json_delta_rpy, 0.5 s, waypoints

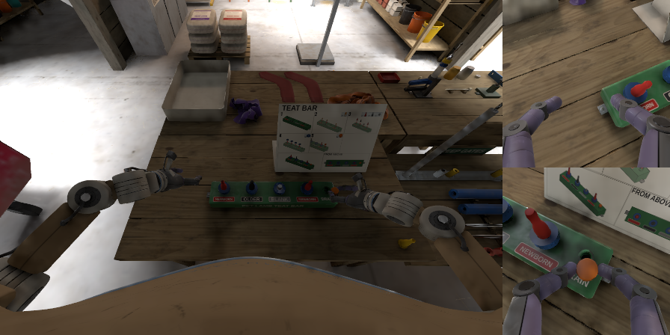R 389 -316 103, 58 28 -76, 44 -90 0, 22, tips 0 -19 146, 0 20 146. L 422 221 170, 60 -24 -77, -37 -93 0, 62, tips 0 39 146, 0 -39 147. Base. Head 0 57. Camera 84 0 738, 54 0 -84, 0 -100 0

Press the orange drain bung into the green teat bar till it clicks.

{"right": {"position": {"x": 14.4, "y": 7.0, "z": -4.3}, "rotation": {"roll": -0.1, "pitch": -0.1, "yaw": 0.0}, "grip": 0.06, "thumb": {"thumb_x": 0.0, "thumb_y": 5.4, "thumb_z": -1.9}, "index": {"index_x": 0.0, "index_y": -8.1, "index_z": -2.2}}, "left": {"position": {"x": -0.7, "y": -0.1, "z": 0.3}, "thumb": {"thumb_x": 0.0, "thumb_y": -0.1, "thumb_z": 0.0}, "index": {"index_x": 0.0, "index_y": -0.9, "index_z": -0.1}}, "base": {"forward": 0.1, "left": 0.1, "turn_left": 0.0}, "head": {"pan": -0.1, "tilt": -0.1}}
